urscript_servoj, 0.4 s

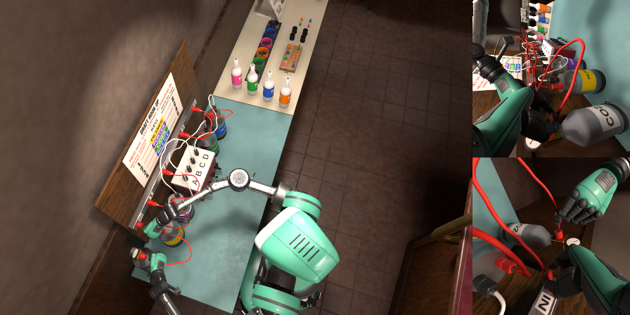R joints 102 8 -97 58 91 -42 -55, 683 71 341, 69 -13 -71, 1 99 -17, 5, tips 16 32 124, 16 61 125, 6 45 63, -10 43 56, -22 41 51. L joints 80 60 -71 95 101 -44 -80, 608 198 323, 68 -2 -73, 2 100 -1, 5, tips 14 -32 124, 16 -60 125, 7 -45 63, -10 -43 56, -22 -42 51. Torso joints 296. Base. Camera 109 279 1857, 17 -41 -89, -95 -32 -4
servoj([1.7731, 0.1449, -1.6934, 1.0129, 1.5842, -0.7282, -0.9609]) # right
rq_move(241) # right
set_thumb([0.016, 0.032, 0.124]) # right
set_index([0.016, 0.061, 0.125]) # right
set_middle([0.006, 0.045, 0.063]) # right
set_ring([-0.010, 0.043, 0.056]) # right
set_little([-0.022, 0.041, 0.051]) # right
servoj([1.3878, 1.0477, -1.2468, 1.6562, 1.7712, -0.7702, -1.3890]) # left
rq_move(240) # left
set_thumb([0.014, -0.032, 0.124]) # left
set_index([0.016, -0.060, 0.125]) # left
set_middle([0.007, -0.045, 0.063]) # left
set_ring([-0.010, -0.043, 0.056]) # left
set_little([-0.022, -0.042, 0.051]) # left
set_torso([0.296])
set_base([0.000, 0.000, 0.0000])

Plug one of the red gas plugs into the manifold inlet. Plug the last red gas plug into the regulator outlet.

servoj([1.7442, 0.1042, -1.6678, 0.9166, 1.6108, -0.7329, -1.0402]) # right
rq_move(255) # right
set_thumb([0.021, 0.068, 0.108]) # right
set_index([0.023, 0.025, 0.106]) # right
set_ring([-0.011, 0.043, 0.055]) # right
set_little([-0.021, 0.041, 0.051]) # right
servoj([1.3825, 1.0034, -1.2395, 1.5861, 1.7852, -0.7809, -1.4315]) # left
rq_move(255) # left
set_thumb([0.018, -0.066, 0.108]) # left
set_index([0.023, -0.025, 0.106]) # left
